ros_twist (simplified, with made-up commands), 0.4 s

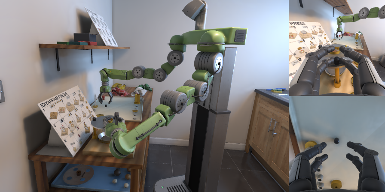R 573 -512 907, 0 0 -100, -98 22 0, 52, tips 18 -34 147, 18 34 146, -18 34 147, -18 -34 146. L 587 180 1013, 4 -100 -4, -100 -4 -5, 11, tips 18 14 147, 18 -13 147, -18 -14 147, -18 14 147. Base. Camera 672 1018 1378, -27 -93 -26, -96 27 4

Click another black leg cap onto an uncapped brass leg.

right_twist: {linear: {x: 0.000, y: 0.000, z: 0.000}, angular: {x: 0.00, y: 0.00, z: 0.00}}
right_gripper: {position: 0.052}
right_thumb: {thumb_x: 0.000, thumb_y: 0.000, thumb_z: 0.000}
right_index: {index_x: 0.000, index_y: 0.000, index_z: 0.000}
right_middle: {middle_x: 0.000, middle_y: 0.000, middle_z: 0.000}
right_ring: {ring_x: 0.000, ring_y: 0.000, ring_z: 0.000}
left_twist: {linear: {x: 0.000, y: 0.000, z: 0.000}, angular: {x: 0.00, y: 0.00, z: 0.00}}
left_gripper: {position: 0.036}
left_thumb: {thumb_x: 0.000, thumb_y: 0.026, thumb_z: 0.000}
left_index: {index_x: 0.000, index_y: -0.023, index_z: 0.000}
left_middle: {middle_x: 0.000, middle_y: -0.042, middle_z: 0.008}
left_ring: {ring_x: 0.000, ring_y: 0.042, ring_z: 0.009}
cmd_vel: {linear: {x: 0.000, y: 0.000}, angular: {z: 0.000}}
